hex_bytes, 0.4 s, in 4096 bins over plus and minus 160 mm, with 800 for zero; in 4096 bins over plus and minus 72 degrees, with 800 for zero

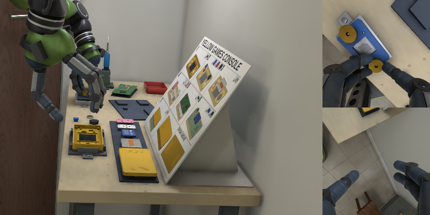R -126 254 890, 45 89 1, 87 -44 -22, 59, tips 0 -38 145, 12 38 147, -12 38 147. L -201 399 1602, -1 100 1, 82 1 -58, 14, tips 0 18 144, 12 -15 145, -12 -13 145. Base. Camera 443, 2 26 97, 100 -9 0

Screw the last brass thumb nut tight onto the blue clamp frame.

8008008008008008008758008008008008008008008008007EE805803801800D2EFF480080080080080E7FC800800800800800800
